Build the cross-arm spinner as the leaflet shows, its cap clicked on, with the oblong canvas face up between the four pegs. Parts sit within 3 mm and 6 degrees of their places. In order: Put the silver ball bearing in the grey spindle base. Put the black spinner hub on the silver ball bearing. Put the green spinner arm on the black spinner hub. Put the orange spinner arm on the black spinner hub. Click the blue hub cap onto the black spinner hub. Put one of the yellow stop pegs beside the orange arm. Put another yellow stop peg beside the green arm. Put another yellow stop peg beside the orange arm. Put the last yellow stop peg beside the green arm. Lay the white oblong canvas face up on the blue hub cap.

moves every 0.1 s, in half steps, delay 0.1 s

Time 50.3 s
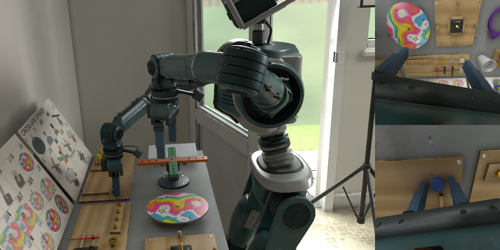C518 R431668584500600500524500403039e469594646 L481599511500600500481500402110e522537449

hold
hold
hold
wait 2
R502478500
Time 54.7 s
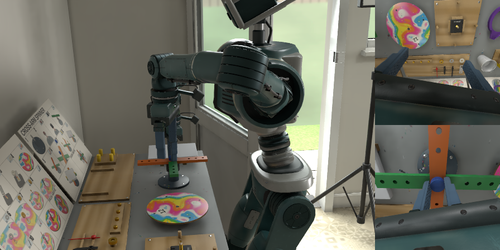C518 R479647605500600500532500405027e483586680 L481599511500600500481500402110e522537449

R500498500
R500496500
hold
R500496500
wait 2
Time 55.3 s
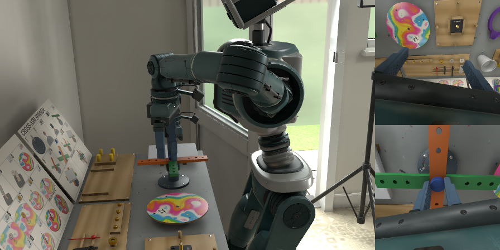C518 R479646605500600500533500405027e483585680 L481599511500600500481500402110e522537449

R500502500
R500504500500500500513
hold
hold
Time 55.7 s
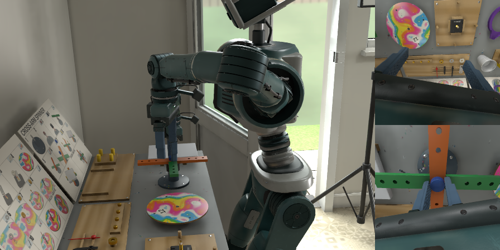C518 R479647605500600500532500405033e483586680 L481599511500600500481500402110e522537449

hold
hold
hold
R498478502
R493458507
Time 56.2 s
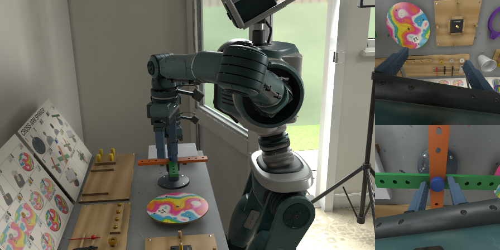C518 R479646605500600500533500405040e483586680 L481599511500600500481500402110e522537449

R470460521501502496500
R447478538501502492492
R426494552502502490500
R417506559504504490500
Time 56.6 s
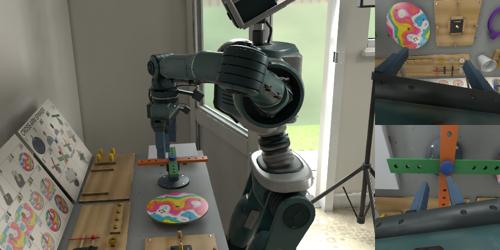C518 R471639611504600501532500405032e485581683 L481599511500600500481500402110e522537449

R412514562504504490500
R413518560504502490500
R412518562504504490500
R415518561504504490500e484496485
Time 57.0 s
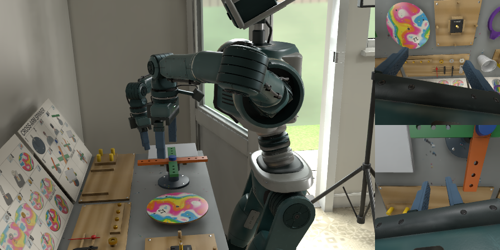C518 R452643625512599503529499404032e487580686 L481599511500600500481500402110e522537449

R413520560504504490500e477496478
R413520560503502492500
R415520561503502492500
R417518559504504490500
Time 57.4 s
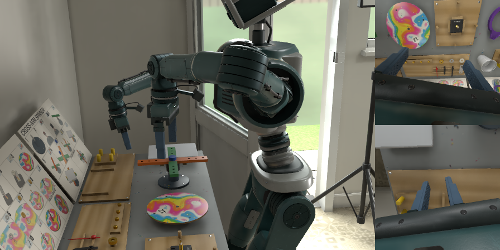C518 R433647638520598504527499404032e482580681 L481599511500600500481500402110e522537449

R425516550505502493500
R436516542505502495500
R454518531503502496500
R470520519502500498500
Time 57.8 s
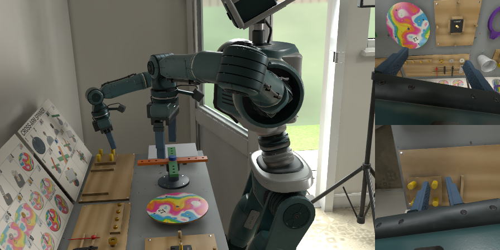C518 R418651649527596506524499403032e473582668 L481599511500600500481500402110e522537449

R486514510
R496506501
hold
hold
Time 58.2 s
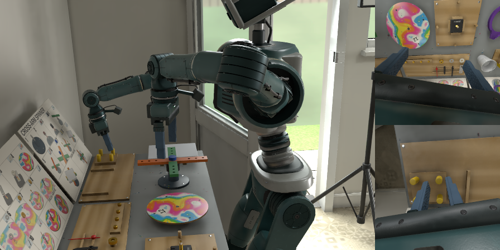C518 R416653650527596506524500403032e472583665 L481599511500600500481500402110e522537449

R502518498
R502534498
R502542498
R500538500
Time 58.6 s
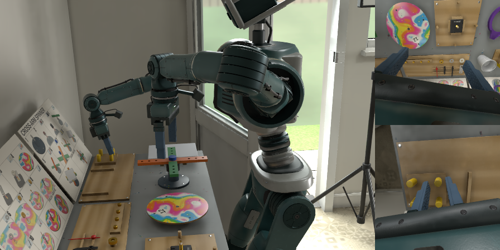C518 R416658650527596507524500403032e472584664 L481599511500600500481500402110e522537449

R500530500
R498520500
R500510500
hold
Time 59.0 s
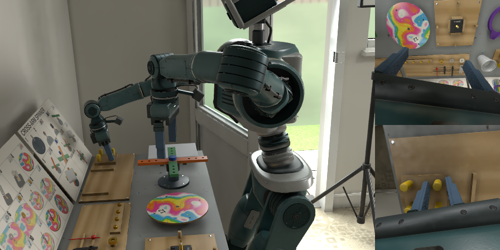C518 R416663650527596507524500403032e472588661 L481599511500600500481500402110e522537449

hold
R500500500500500500468
hold
hold
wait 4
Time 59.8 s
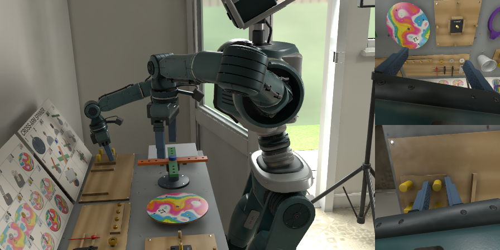C518 R416664650527596507524500403025e472588661 L481599511500600500481500402110e522537449

hold
hold
hold
R500476500
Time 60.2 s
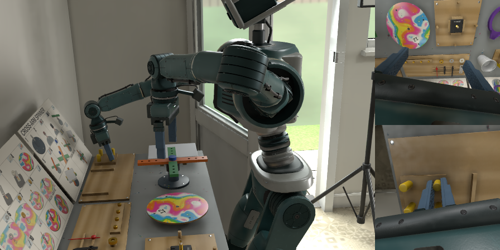C518 R416664650527596507524500403014e472588661 L481599511500600500481500402110e522537449

R504452499e500472522
R515442492
R531446485
R558458471
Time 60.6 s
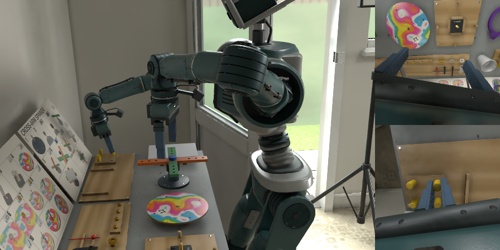C518 R419654649526596507525500403014e473583666 L481599511500600500481500402110e522537449

R582470459
R595476453
R595476451e533488544
R595476451
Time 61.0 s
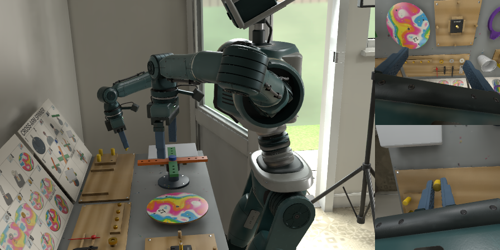C518 R436647640526596507525501403014e481581679 L481599511500600500481500402110e522537449

R595476451
R595476451
R595476451
R595478451
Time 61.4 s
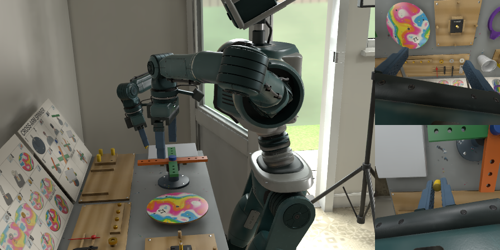C518 R456641630526596507525501403014e486579685 L481599511500600500481500402110e522537449

R593480451
R596486449e497500495
R596492449e491504490
R593498451e485510481
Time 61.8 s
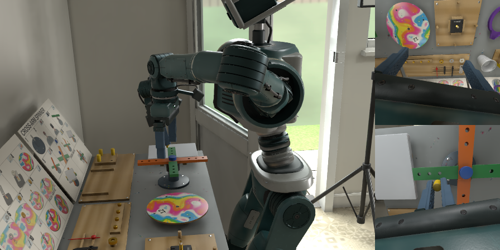C518 R477637619526596507525501403014e488579687 L481599511500600500481500402110e522537449

R591504453
R580506457
R567508465
R547516475
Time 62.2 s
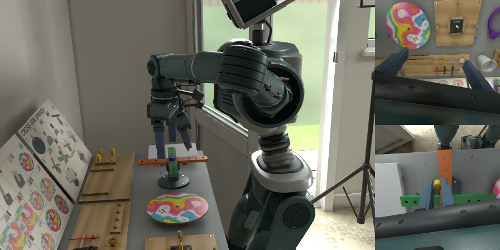C518 R496638610526596507525501403014e484582682 L481599511500600500481500402110e522537449

R527522484
R511514494
R504506499
hold
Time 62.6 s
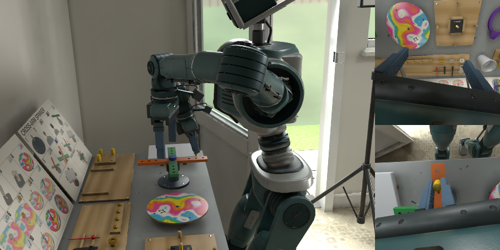C518 R501641607526596507524500403014e482586679 L481599511500600500481500402110e522537449

R500500500
hold
R498502500
R498506500
R500508500
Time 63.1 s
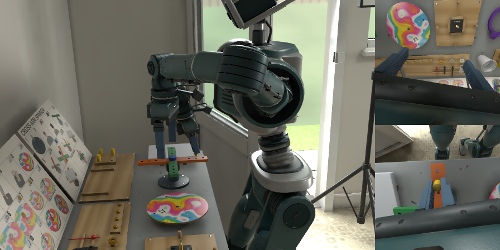C518 R501641607526596507524500403014e482586679 L481599511500600500481500402110e522537449

R500510500
R500510500
R500510500
R500510500
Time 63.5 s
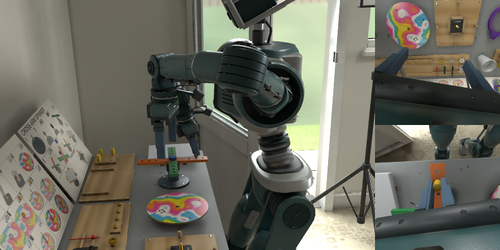C518 R501644607526596507525500403014e482587679 L481599511500600500481500402110e522537449

R500510500
R500508502
hold
R500500500500502498500
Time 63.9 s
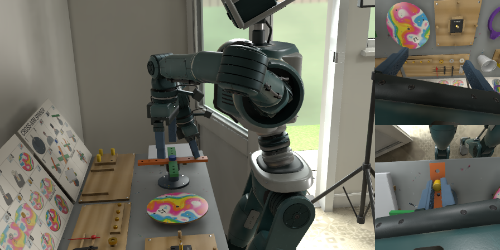C518 R501645607526596507525500403014e483588679 L481599511500600500481500402110e522537449

hold
R500500500500500500500
R500500500500500500513
R500500500500500500500
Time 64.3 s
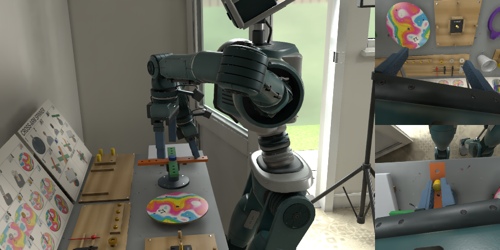C518 R501645607527596507524500403014e483588679 L481599511500600500481500402110e522537449

hold
hold
hold
hold
R502476500
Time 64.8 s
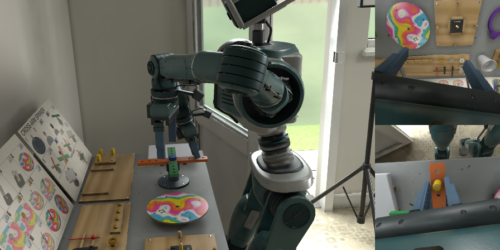C518 R501645607527596507524500403027e483588679 L481599511500600500481500402110e522537449

R500454502
R485452508500500502500
R467462515500500502505
R439484526499500504500
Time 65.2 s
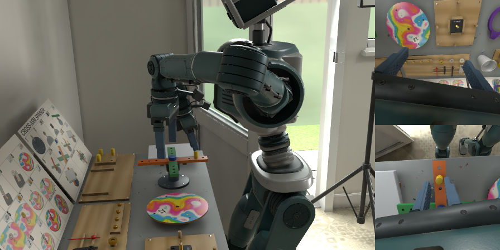C518 R499637608526596506524500403027e482584680 L481599511500600500481500402110e522537449

R415504536499500506500
R404512541499500508500e523482530
R402514542498500510500e519484521
R404516541499500508500e513488516
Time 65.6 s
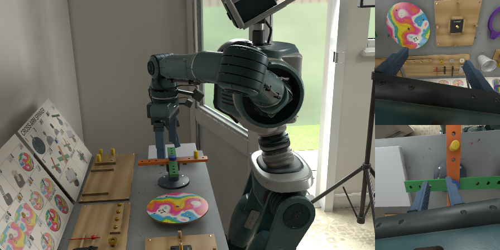C518 R480637616521598505524500403032e487580685 L481599511500600500481500402110e522537449

R404516543499500508500
R404518543498498510500
R402516540498500510500
R404516541499500508500
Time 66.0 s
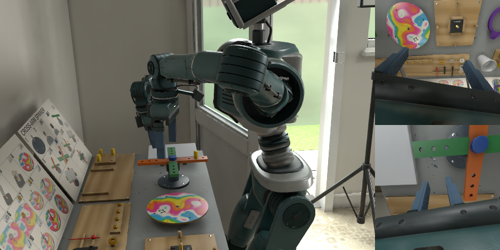C518 R459641625516599504524500403032e489578688 L481599511500600500481500402110e522537449

R404516541499500508500
R404516541498500510500
R402516540498500510500
R402516540498500510500
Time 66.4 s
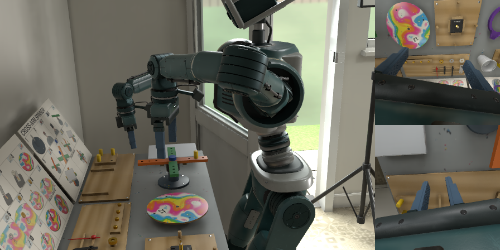C518 R438645634510599502524500403032e486579685 L481599511500600500481500402110e522537449

R402516540498500510500e472502471
R404516539498500510500e469498466
R409516537498500510500
R419514533499500508500
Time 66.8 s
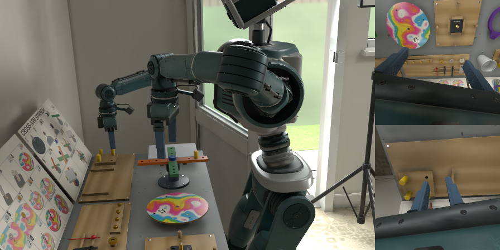C518 R417648643505600501524500403032e481580679 L481599511500600500481500402110e522537449

R433514527499500506500
R450516518499500506500
R468520509
R485514504
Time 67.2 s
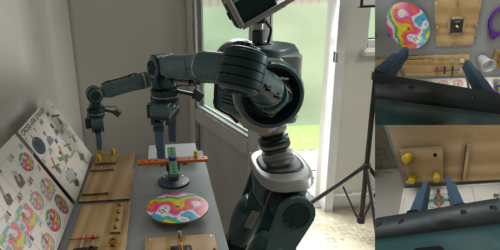C518 R405652649501600500524499403032e475582671 L481599511500600500481500402110e522537449

hold
hold
hold
R500516500
R500534500
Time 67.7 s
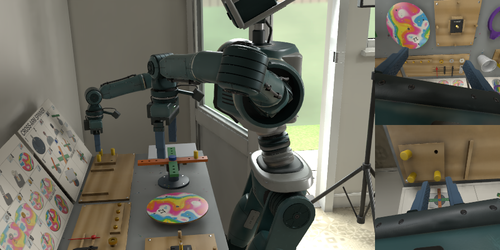C518 R403653649500600500524500403032e474583669 L481599511500600500481500402110e522537449

R500540498
R498538498
R498530500
R500520500
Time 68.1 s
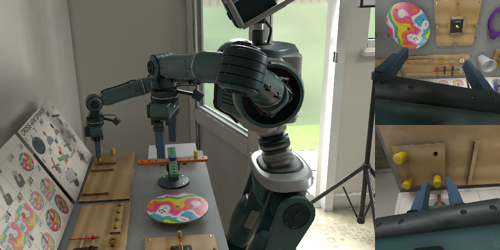C518 R403661649500600500524500403032e474586666 L481599511500600500481500402110e522537449

R500508500
hold
R500500500502500500468
hold
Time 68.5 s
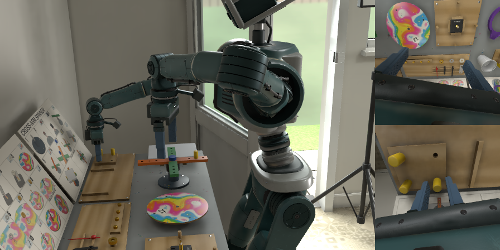C518 R403663649500600500524500403032e474588665 L481599511500600500481500402110e522537449

hold
hold
hold
hold
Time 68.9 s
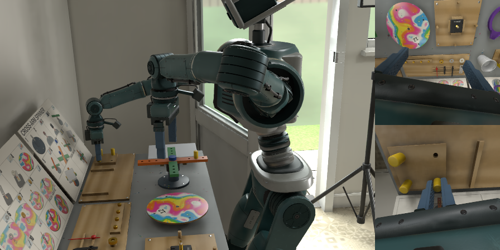C518 R403663649500600501524501403014e474588665 L481599511500600500481500402110e522537449

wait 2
R500476500
R502452498
R512442490
R528448478e514472535
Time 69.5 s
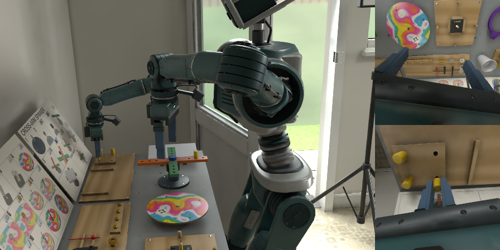C518 R403658649500600501524501403014e474585667 L481599511500600500481500402110e522537449

R548458457e522476540
R567468440e524484539
R576474432e523492532
R579474430498500498500e518490525
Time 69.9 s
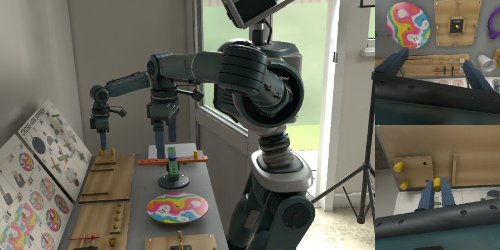C518 R413649640499600501524501403014e478581676 L481599511500600500481500402110e522536449

R579476430
R577474430
R577474430
R577474430
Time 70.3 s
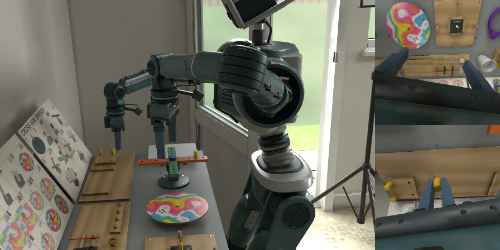C518 R430643625500600500524501403014e481579680 L481599511500600500481500402110e522537449

R577478428
R577484426
R577492428
R577498428e477506468
